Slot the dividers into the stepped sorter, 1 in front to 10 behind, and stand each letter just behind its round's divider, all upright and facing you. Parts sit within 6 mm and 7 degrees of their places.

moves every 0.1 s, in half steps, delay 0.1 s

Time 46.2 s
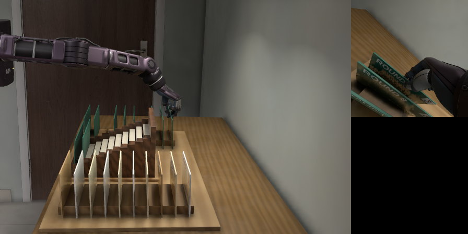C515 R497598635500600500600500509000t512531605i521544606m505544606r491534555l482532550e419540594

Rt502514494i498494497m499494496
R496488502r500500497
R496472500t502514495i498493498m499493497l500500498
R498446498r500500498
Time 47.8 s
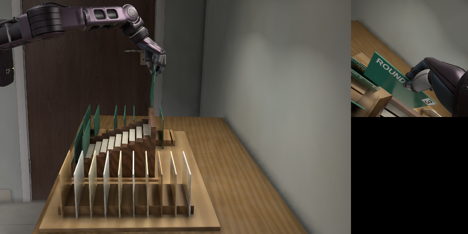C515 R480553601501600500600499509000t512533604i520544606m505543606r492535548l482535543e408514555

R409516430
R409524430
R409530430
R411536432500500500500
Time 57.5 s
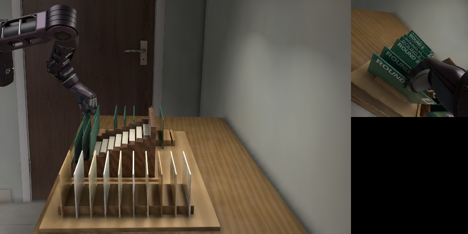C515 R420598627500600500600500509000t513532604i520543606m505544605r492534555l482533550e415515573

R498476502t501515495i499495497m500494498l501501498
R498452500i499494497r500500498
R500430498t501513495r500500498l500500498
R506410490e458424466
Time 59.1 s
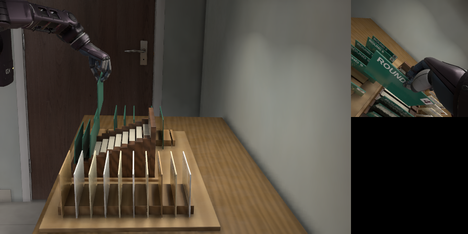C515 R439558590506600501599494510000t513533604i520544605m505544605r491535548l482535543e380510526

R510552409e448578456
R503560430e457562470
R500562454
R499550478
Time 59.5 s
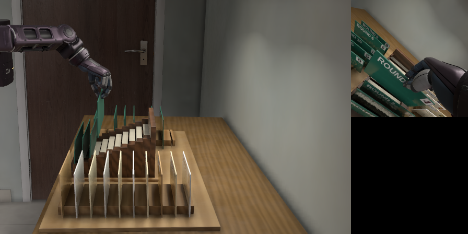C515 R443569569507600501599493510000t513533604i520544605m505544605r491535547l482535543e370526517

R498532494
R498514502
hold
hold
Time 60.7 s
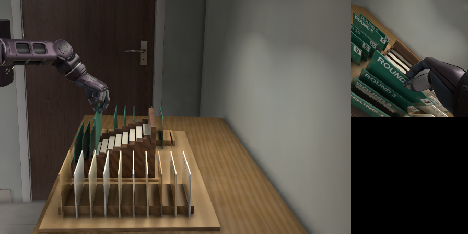C515 R442578564507600505599493510000t513533604i520544605m505544605r491535547l482535543e365531515

R510502498500482500500
R506504498500484500500
R502506498
R500510498
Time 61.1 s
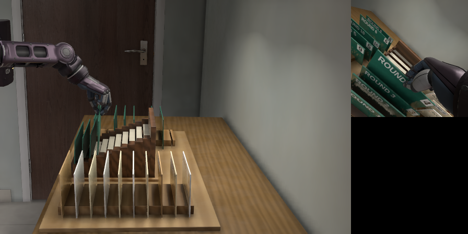C515 R443579563506600507598493519000t513534604i520545605m505544605r491535547l482535543e365531515

R500510498
R500512498
R500512498500502500500
R500510500500508500500
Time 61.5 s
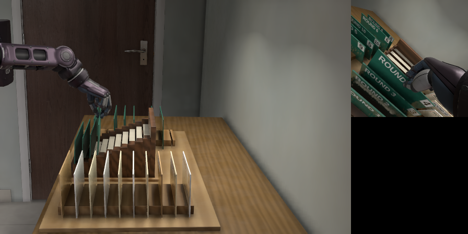C515 R443581563506600507598493520000t513534604i520545606m505544605r491535547l482535543e364532515

R500510502498512500500
R500510504498512500500
R500510506496508498500
R500510508
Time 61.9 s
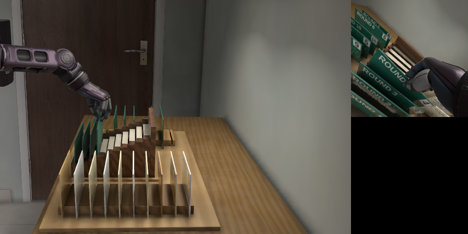C515 R444583563506600506599493513000t513534604i520545605m505544605r491535547l482535543e365532515

R498510508496500500500t500512495r500501500
R498510508494500500500
R498510508494500500500
R498510508494500500500
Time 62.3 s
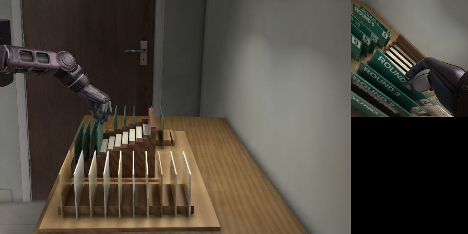C515 R444585563506600503599493512000t513534604i520545605m505544605r492536547l482535543e367532516

R498510508494500500500
R500508510494500500500
R500508510494500502500
R500510508492500502500
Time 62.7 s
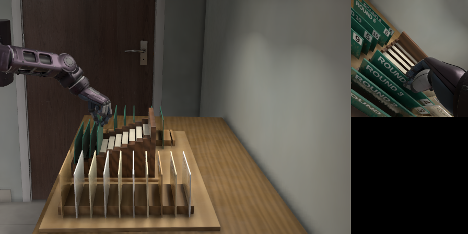C515 R444588565506600499599494512000t513533604i520545605m505544605r492536547l482535543e370531517

R500508506
hold
hold
R498498502
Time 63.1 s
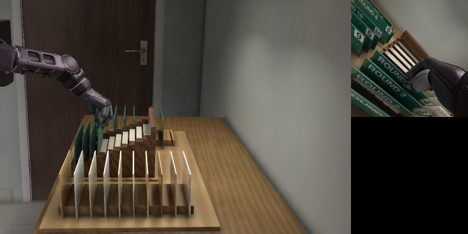C515 R444590566505600495599495512000t513533604i520545605m505544605r492536547l482535543e372531518

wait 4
R498500502
hold
hold
hold
R500498502t501506498i499497499m500496498
R502498502t500501500i500499500m500499500
Rt500498500i500502500m500502500
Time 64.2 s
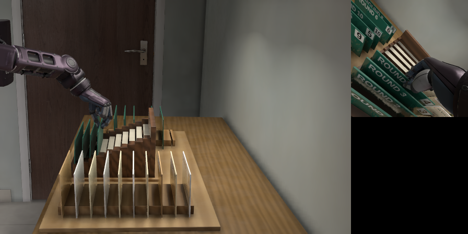C515 R444590566505600495599495512000t513533604i520545606m506544605r492536547l482535543e372531518

R502500502t500497500i500504500m500504500
R502500502
R502496502
R500480504
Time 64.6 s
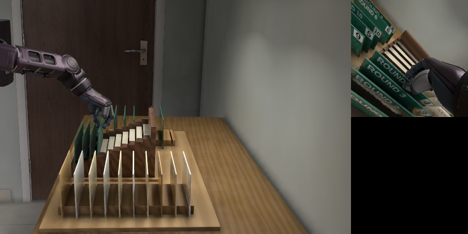C515 R444590566505600495599495512006t513530604i520548606m506548605r492536547l482535543e372531518

R500460506
R501440520
R504428542t500498500i500503500m500503500r500499501l500499501
R509434572r500500503
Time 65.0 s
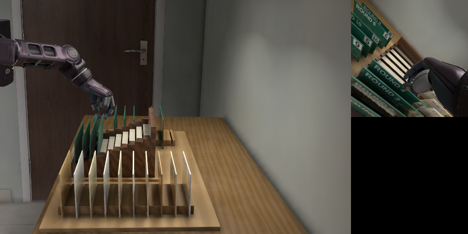C515 R445580568505600495599495512007t513529604i520549606m506548605r492536547l482535543e372529518

R512452594r500499503l500498504
R515472607r500497504
R515488611r500498505
R517500615502502502500
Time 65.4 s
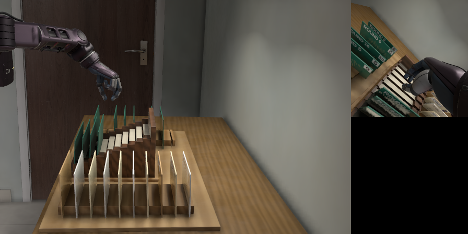C515 R447572584505600495599495512011t513527604i520552606m506551605r492534550l482533546e385520527

R517510613504502504500r500501503l501500501e578478585
R517518613504502504500l501500501e572486589
R515526609506502504500l500500501e564498589
R515536605506502504500r500500501l500500501
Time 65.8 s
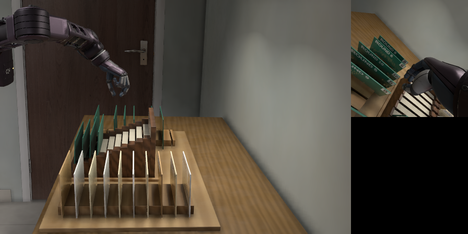C515 R451574610502600497599498511011t513527604i520552606m506551605r492534555l482533548e402516544

R514546597504502504500l500500501
R511556578l500500501
R508558554l500500502
R503548528
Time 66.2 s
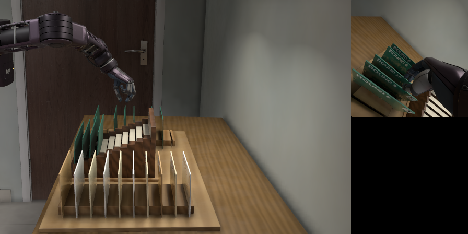C515 R454585629500600499600501509011t513527604i520552606m506551605r492534556l482533549e413520562

R499532512
R496516502
hold
hold
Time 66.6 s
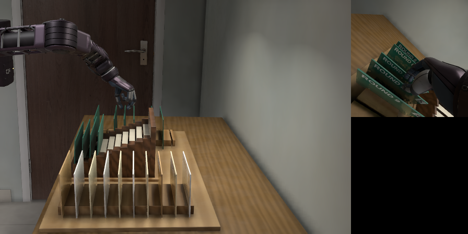C515 R454591631500600500600500509011t513527604i520552606m506551605r492534556l482533550e415525566

hold
R498506502
R498514500
R498526500
R498534500t500505500i500494500m500495500
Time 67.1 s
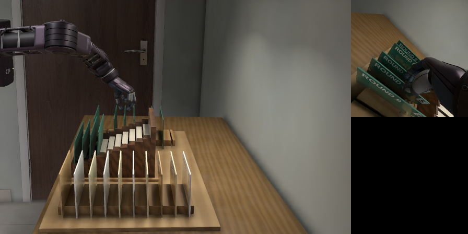C515 R454593631500600499600500510011t513527604i520552606m506551605r492534556l482533550e415526566

R498528502
R498516502i500493500m500495500
Rt500505500i500494499m500494500
hold
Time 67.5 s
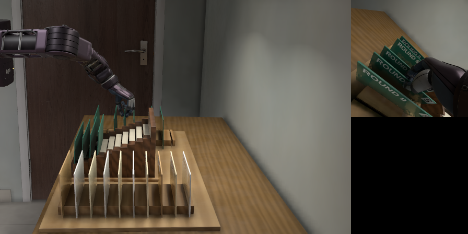C515 R454598631500600499600500509002t513532605i520546606m506546605r492534556l482533550e416529567

Rt500503499i499497499m499499499
Rt501508496i498496498m499498497r500500498l501500498
Rt501513494i498494497m499496496
R498498502r500500497
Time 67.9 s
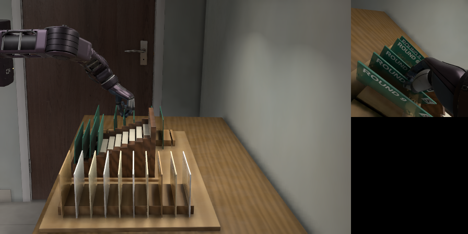C515 R454598631500600499600500509000t513532605i520544606m505545605r492534555l482533550e416529567

R498488502l501500498
R498472502t501511496i498493498r500500498
R498448502r500500498l500500498
R496426498r500500498l500500498
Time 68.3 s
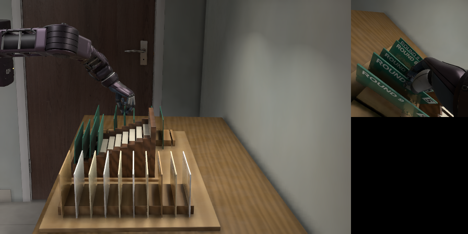C515 R454594631500600500600500510000t513533604i520544606m505545604r492534552l483533547e415528566

R497406486
R497398470500500498500r500500498l500500498e472438463
R496406446500500496500
R493420424500500494500
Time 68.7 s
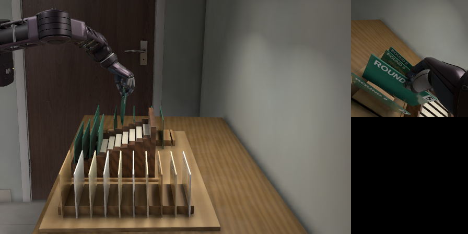C515 R454578627501600500600499509000t512533604i520544606m505545604r492534550l482533545e412517561

R492440406500500494500r500501498l500501499
R489456396500500494500
R489470390498498496500
R487478390498500496500
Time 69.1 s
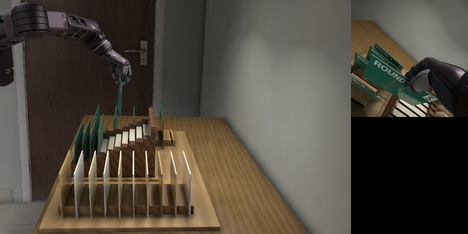C515 R453564606506600500599494510000t512533604i520544606m505545604r492534548l482534544e401513544

R485486389e422520421
R483494389t502511496m500495498r499501499l500501499
R483510391
R485526397
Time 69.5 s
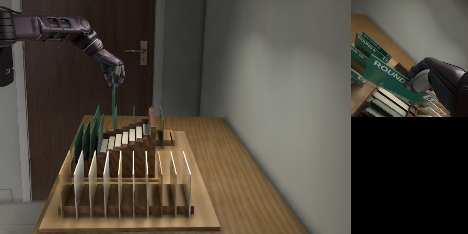C515 R450562583507600500599493510000t512533604i520544606m506545605r492535548l482534543e385517528

R488546418
R493554444
R497548472
R498534492
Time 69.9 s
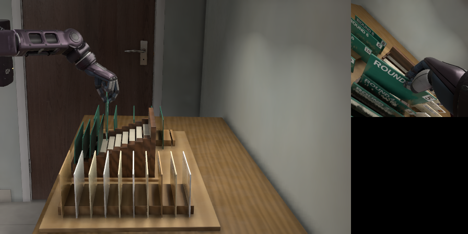C515 R448570568507600500599493510000t513533604i520544606m506545605r491535547l482535543e373527519

R498518502
hold
hold
hold
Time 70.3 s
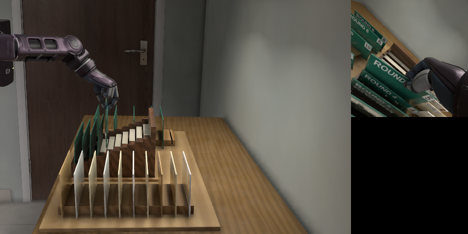C515 R448575566507600499599493510000t513533604i520544606m506545605r491535547l482535543e372528518

R498498500504502500500
R496496496510508498500
R494496492516512497500
R494496492518512497500
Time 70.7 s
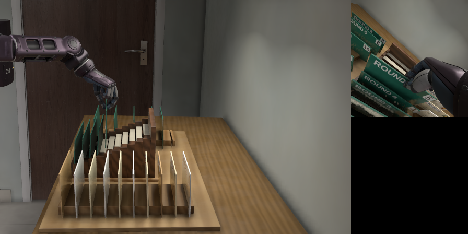C515 R448574566508600504600492506000t513533604i520544606m506545605r491535547l482535543e371529518

R496500494514510497500
R498504496508506498500
R498508498504502500500
R502508498504494500500
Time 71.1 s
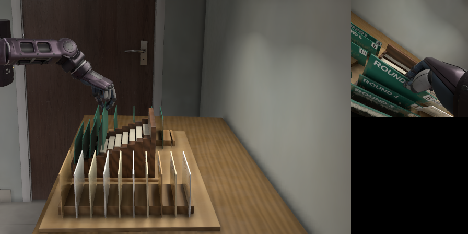C515 R447575565510599512600490499000t513533604i520544606m506545605r491535547l482535543e368531516

R506504498502486500500
R508502496500482500500
R506504498500488500500
R502508498
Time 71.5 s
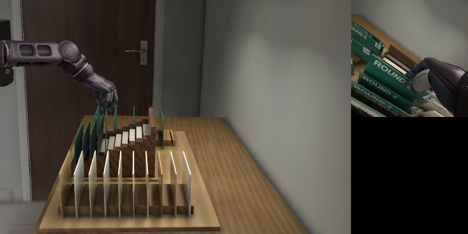C515 R448576563508599514599490508000t513533604i520544606m506545605r491535547l482535543e367532516

R500510498
R500510498
R500510498
R500512498500502500500
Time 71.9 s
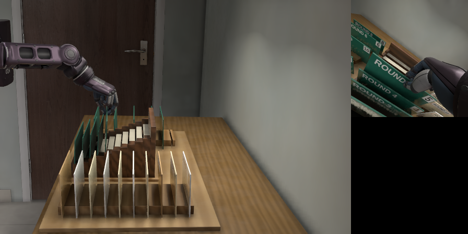C515 R449578563508599514599490509000t513533604i520544606m506545605r491535547l482535543e367532516

R500512500500506500500
R500512502498512500500
R500510504498512500500
R500508508496508500500
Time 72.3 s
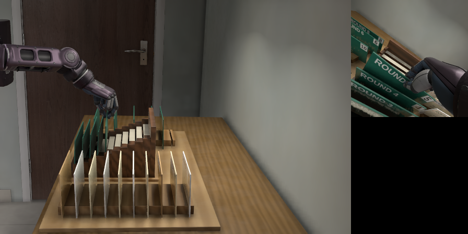C515 R449581562509599513599491503000t513533604i520544606m506545605r491535547l482535543e367533516

R498510508494502498500
R498510508494500498500
R498510508496500500500
R498508510496500500500
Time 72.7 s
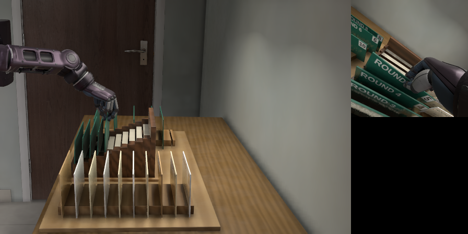C515 R449583563510599510599490502000t513533604i520544606m506545605r491535547l482535543e369533516

R498508510494500500500e508492504
R498510510492500502500
R500508508492500502500
R500508508494500502500
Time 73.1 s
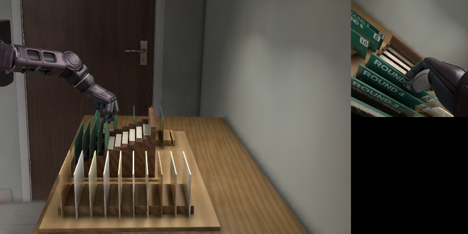C515 R449585565509599505600491502000t513533604i520544606m506545605r491535547l482535543e371531517

R500508508494502502500
R498506506
R498504504498500500500
hold
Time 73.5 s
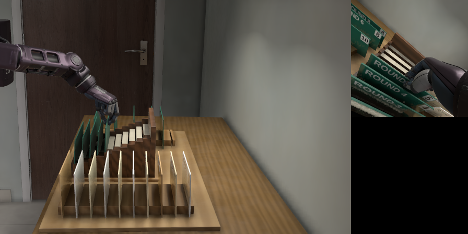C515 R449587566508600502600492502000t513533604i520544606m506545605r491535547l482535543e374531519

hold
R502498502t502510497r500501500
R504498504t501504499i499497499m500498499
R504498504t500499500i500501500m500501500r500499500
Rt500498500i500503500m500503500r500499500
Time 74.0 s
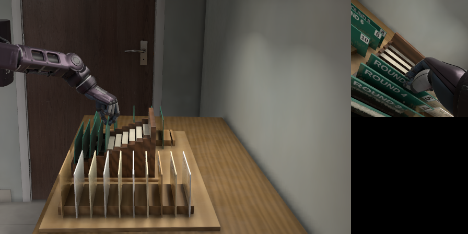C515 R449587566508600502600492502000t513533604i520544606m506545605r491536547l482535543e374531519

R502498502t500498500i500504500m500503500
R502496502i500503500
R502482502
R500464504t500500499m500501500
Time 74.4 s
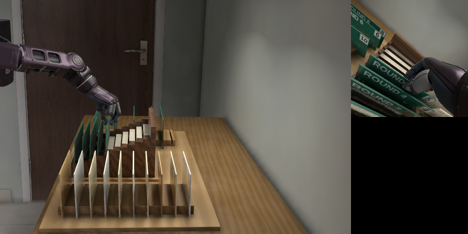C515 R450587566508600502600492502005t513529604i520547606m506548605r491535547l482535543e375531519

R505442518
R514432535t500498499i500505500m500503500r500500501l500500501
R527438561t500498500r500498502l501498502
R538454582t500498501i500504500r500499505l500498504e568454549
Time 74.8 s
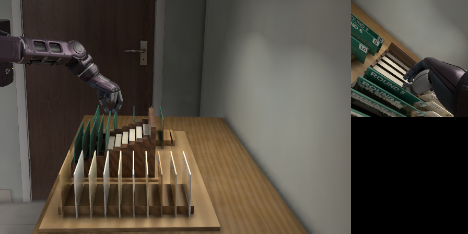C515 R451578568508600502600492502006t513530604i520548606m506549605r491535547l482535543e377527520

R544472596i500501500m499501500l500499503
R545486600r500500503l500500502
R543500602r500500502l501500501
R543508600500498500500r500500502l501500501
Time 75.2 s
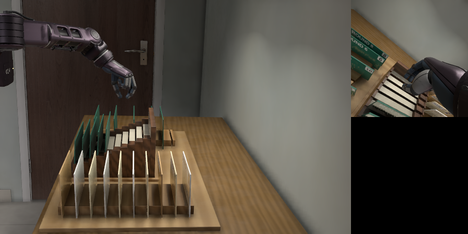C515 R460570587507600502600493502012t512527604i520552606m505552605r491534552l482533547e392519532

R543514600498496502500l500500501
R543518600498494504500r500500502l500500501e562496591
R541522600498494506500l500500501
R540528598498494506500l500500501
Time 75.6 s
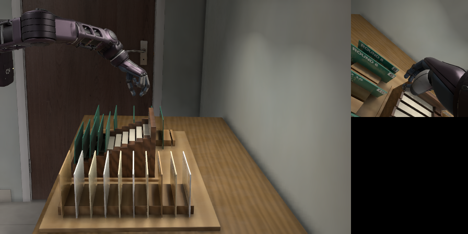C515 R468572605506600501600494504012t512527605i520552606m505552605r492534554l482533548e406518550

R538538596498492506500r500500501l500500501
R534546589498494504500l500500501
R525554567
R516556545500498500500l501500501
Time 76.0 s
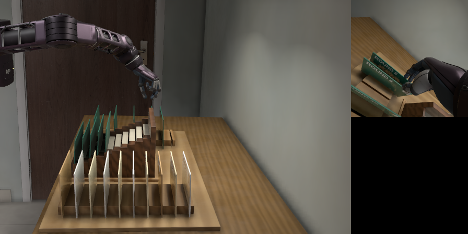C515 R477580627500600500600500509012t513527605i520552606m505552605r492534555l482533549e416522570

R507546522
R500532506
R498516500
hold
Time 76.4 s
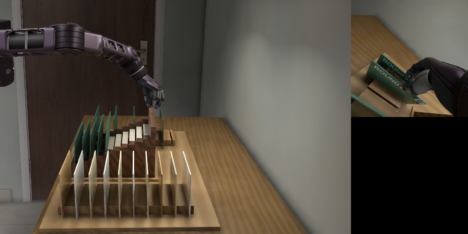C515 R479590633499600500600501510012t513527605i520552606m505552605r492534556l482533550e418528577

hold
R498506502
R498514500
R498526500
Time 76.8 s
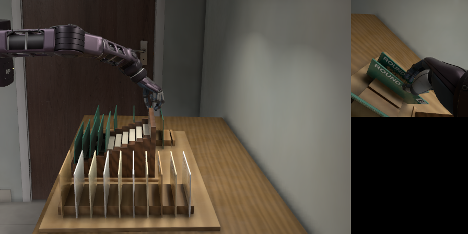C515 R479592633500600500600500510012t513527605i520552606m505552605r492534556l482533550e418529577

R498534502t500505500i500494500m500496500
R498528502
R498514502t500505500i500493500m500496500
R498504502t500505500i500493499m500495500
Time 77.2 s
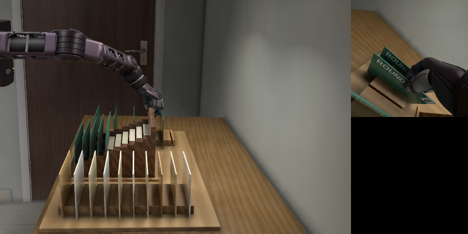C515 R480597633500600500600500510004t513531605i520547606m505548605r492534556l482533550e418532578

Rt500505500
Rt500500499i499498499m500495500
Rt500505498i499497499m500500499
Rt501510496i498495498m500498498r500500498l500500499
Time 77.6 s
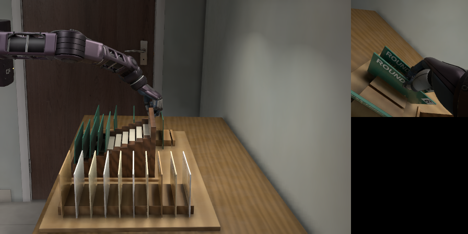C515 R480598633500600500600500510001t512531605i520544606m505544606r492534556l482533550e418533578

Rt502516494i498493497m500497497l500500498
R496488502m500495498r500500497
R496472502t501513495i498492497l501500498
R496448500r500500498l501500498
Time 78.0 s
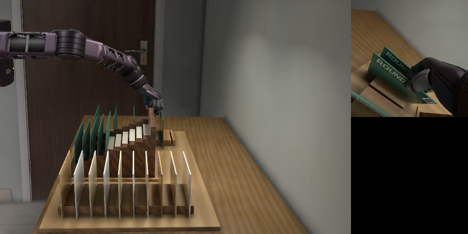C515 R480596633500600500600500510000t513534604i520544606m506545605r492533553l482533548e418532578

R494426496500500498500r500500498
R483406489500500496500r500500498l500500498
R471396479500500494500
R463394468500502492500t502513496i498493498m499494497r500500498l500500498e474434449
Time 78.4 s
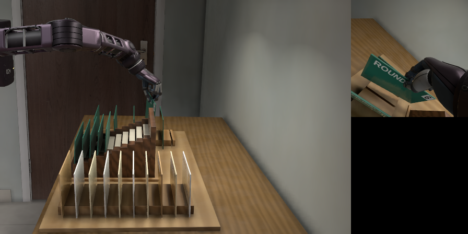C515 R478583632501600500600499510000t512533604i520544606m506545605r492533551l483533546e417524575

R458400456500502492500e465436440
R457412440500500494500e459446430
R457426426500500496500i498493497r500501498l500501499
R460448410
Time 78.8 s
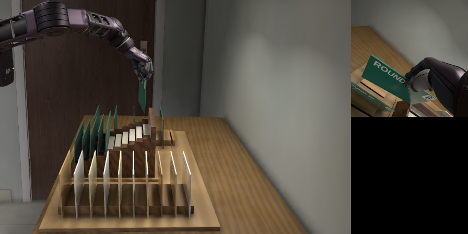C515 R470561621507600500599493509000t512533605i520544606m505545605r492533549l482533544e410512562

R463468400
R467486391
R469500389
R469510391
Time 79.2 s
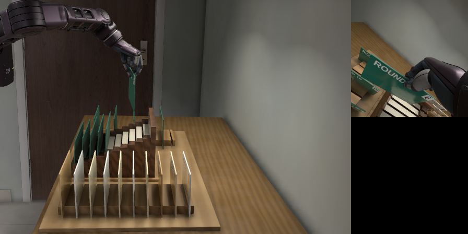C515 R463556602508600500599492509000t512534605i520544606m505545605r492534548l482534544e399511543

R469518395
R469528395
R472540401e431542441
R474552421e444540456
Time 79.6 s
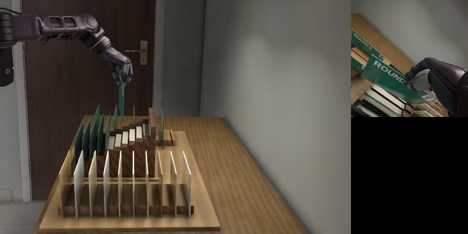C515 R457560577508600500599492509000t512534605i520544606m505545605r492534548l482534544e385518527

R482556447e461534472
R491548474
R498534492
R498516502
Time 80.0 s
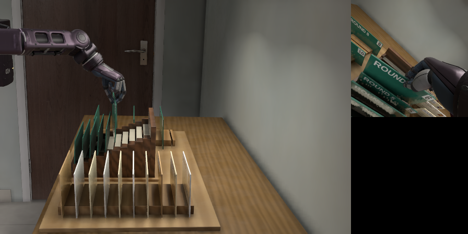C515 R454571567508600500599492509000t512534605i520544606m505545605r492534548l482534544e376525520

R498504502
hold
hold
R498498500504506500500t503513495m499494496r500501499l500501499
